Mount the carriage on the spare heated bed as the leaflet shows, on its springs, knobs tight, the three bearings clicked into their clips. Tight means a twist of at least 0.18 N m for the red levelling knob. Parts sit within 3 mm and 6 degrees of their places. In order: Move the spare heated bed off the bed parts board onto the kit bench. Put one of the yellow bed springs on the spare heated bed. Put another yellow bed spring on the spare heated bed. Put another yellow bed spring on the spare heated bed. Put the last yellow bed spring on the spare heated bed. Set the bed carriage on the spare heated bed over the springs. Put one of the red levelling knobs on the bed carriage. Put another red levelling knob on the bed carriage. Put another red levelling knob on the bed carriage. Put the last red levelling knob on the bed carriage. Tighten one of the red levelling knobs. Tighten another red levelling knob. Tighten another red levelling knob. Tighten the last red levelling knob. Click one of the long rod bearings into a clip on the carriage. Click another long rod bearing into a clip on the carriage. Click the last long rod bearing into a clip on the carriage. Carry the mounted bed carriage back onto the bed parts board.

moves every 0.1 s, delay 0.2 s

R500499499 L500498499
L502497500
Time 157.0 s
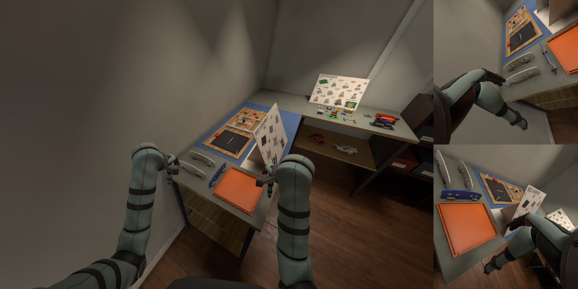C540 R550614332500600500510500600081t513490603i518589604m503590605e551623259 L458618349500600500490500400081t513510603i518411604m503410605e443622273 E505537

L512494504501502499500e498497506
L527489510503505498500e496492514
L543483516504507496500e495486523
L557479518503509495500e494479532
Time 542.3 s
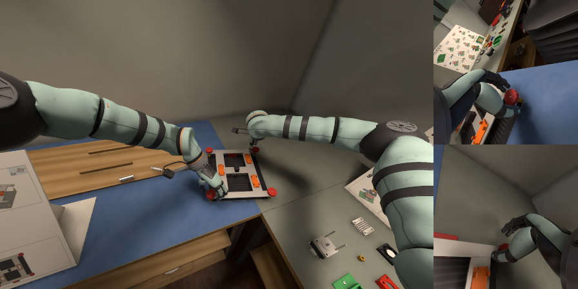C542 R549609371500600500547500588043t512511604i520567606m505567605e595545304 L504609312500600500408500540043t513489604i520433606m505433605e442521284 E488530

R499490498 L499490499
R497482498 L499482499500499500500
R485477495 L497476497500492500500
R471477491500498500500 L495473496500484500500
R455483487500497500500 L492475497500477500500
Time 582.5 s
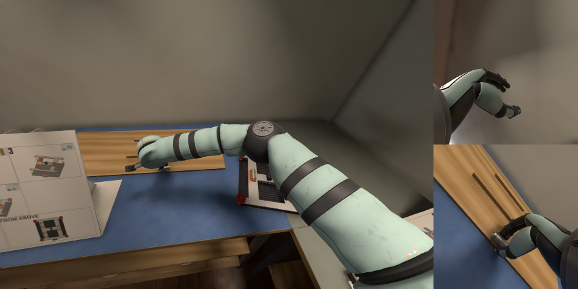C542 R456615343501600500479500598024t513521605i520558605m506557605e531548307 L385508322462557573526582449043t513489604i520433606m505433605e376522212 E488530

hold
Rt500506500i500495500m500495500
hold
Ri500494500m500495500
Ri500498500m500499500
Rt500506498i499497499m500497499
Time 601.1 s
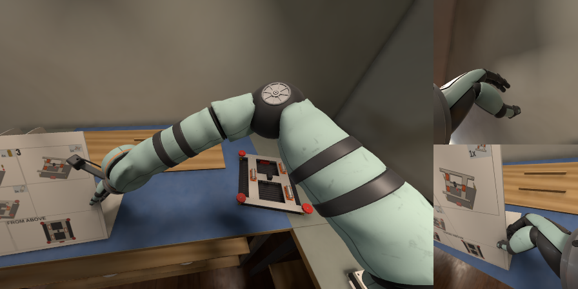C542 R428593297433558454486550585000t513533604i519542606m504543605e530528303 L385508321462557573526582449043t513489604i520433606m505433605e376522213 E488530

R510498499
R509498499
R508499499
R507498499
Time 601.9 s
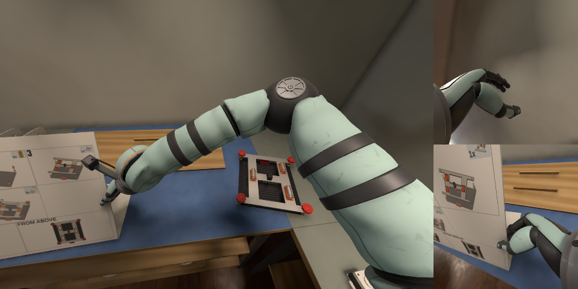C542 R435593297433558454486550585000t512533604i519542605m504542605e535526305 L385508321462557573526582449043t513489604i520433606m505433605e376522212 E488530

R502498499
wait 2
Rt501514495i498492497m500494497
Rt501500500i500499500m500499500
Rt500499500i500501500m500501500
Rt500499500i500502500m500502500
Rt500499500i500505501
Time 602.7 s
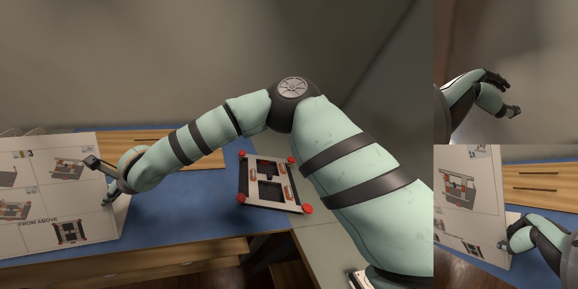C542 R435593297433558454486550585000t512532604i519543606m503543605e535526305 L385508321462557573526582449043t513489604i520433606m505433605e376522212 E488530

Rt500498499i500504500m500503499
Rt500492499i500514499m500509500
Rt501486499i501521497m501515500
Rt501483501i501522498m501519501
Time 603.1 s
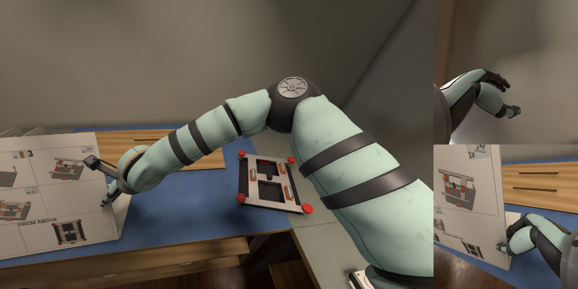C542 R435593297433558454486550585004t512529604i519544606m504546605e535526305 L385508321462557573526582449043t513489604i520433606m505433605e376522212 E488530

Rt501486501i501517500m501516501
Rt500492501m501510500
Rt500497500i500503501
hold
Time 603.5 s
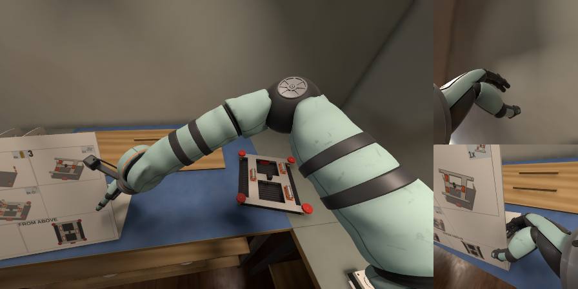C542 R435593297433558454486550585042t513512605i520567605m505565606e535526305 L385508321462557573526582449043t513489604i520433606m505433605e376522212 E488530

hold
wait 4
R506499500e502498500
R513499501
R522498502
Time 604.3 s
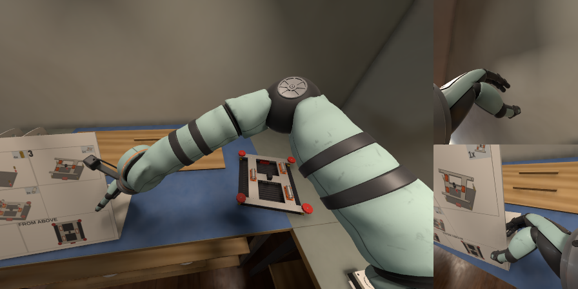C542 R435593297433558454486550585046t513510604i520569606m505568605e535526305 L385508321462557573526582449043t513489604i520433606m505433605e376522212 E488530

R532499504
R539498507
R543498508502499498500
R548499510505499495500e535486500
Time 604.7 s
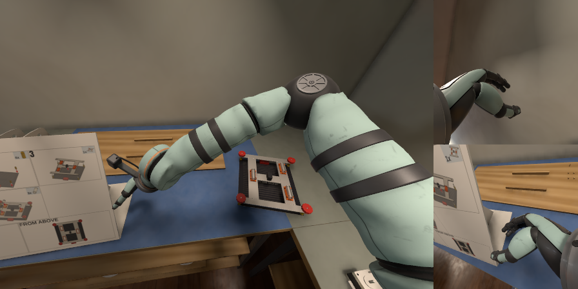C542 R446594299433558455486550585046t513510604i520569606m505568605e544525307 L385508322463557573526582449043t513489604i520433606m505433605e376522213 E488530

R554499512507499492500e537481495
R557499514509499489500e538479492
R558499515510499488500e536479489
R559499515509499488500
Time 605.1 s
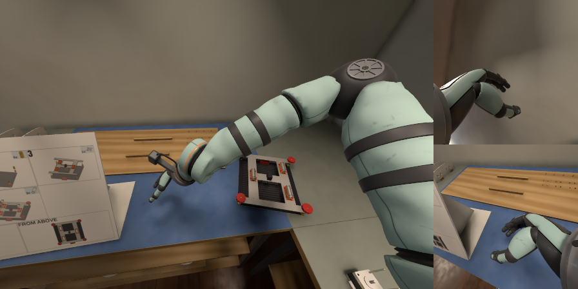C542 R468593304438567459489544589046t513510604i520569606m505568605e561520307 L385508321462557573526582449043t513489604i520433606m505433605e376522212 E488530

R559499515509500487500
R559499515509500486500
R558499515509501486500
R558500516509501486500e531491482
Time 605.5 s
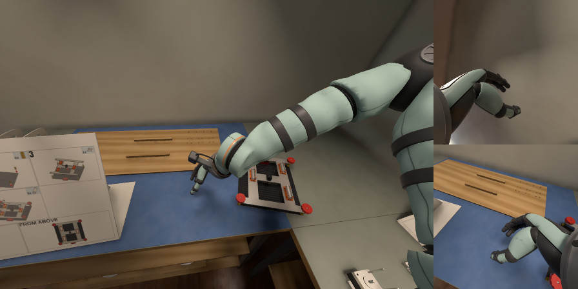C542 R494594312451582470495532595046t513510604i520569606m505568605e577513302 L384508322463557573526582449043t513489604i520433606m505433605e376522212 E488530

R558500516509502486500e530493481
R558499515508502486500e534503482
R558499515508502485500e536510482
R559500516508503485500e535516482
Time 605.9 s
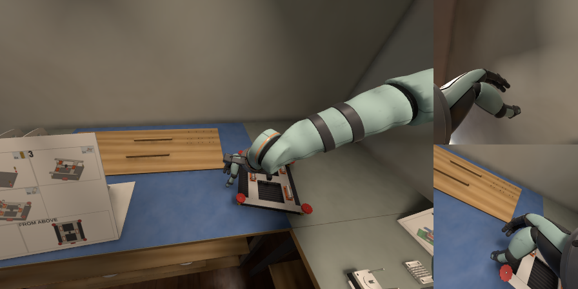C542 R519595319468593482503519598046t513510604i520569606m505568605e593509294 L384508322463557573526582449043t513489604i520433606m505433605e376522212 E488530

R559500516507504485500e534519481
R557501515507504485500e529516481
R552505514507504486500e522515485
R538509511505503489500e513515493
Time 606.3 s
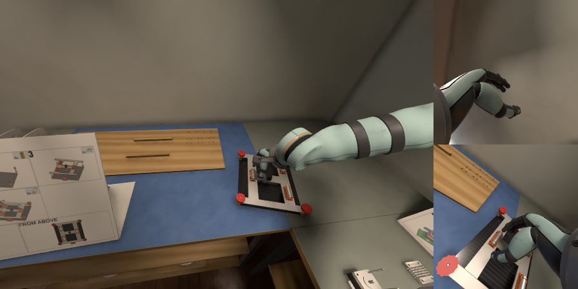C542 R545596327488599494510507599046t513510604i520569606m505568605e610516284 L384508322462557573526582449043t513489604i520433606m505433605e376522212 E488530

R520513505502502494500e503512502
R507512501501501497500e499508506
R501505500
hold
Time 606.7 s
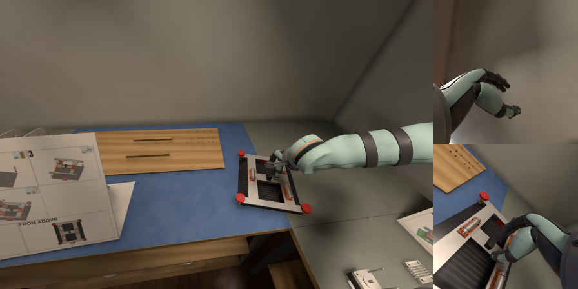C542 R559601331500600500514500599046t513510604i520569606m505568605e617522280 L384508322462557573526582449043t513489604i520433606m505433605e375522213 E488530

hold
hold
hold
hold
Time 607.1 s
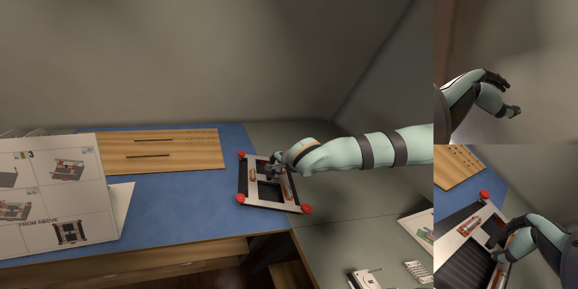C542 R559602331501600500514500599046t513510604i520569606m505568605e616523281 L384508322462557573526582449043t513489604i520433606m505433605e376522213 E488530

hold
R499499499
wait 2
R501498499
Re502505500
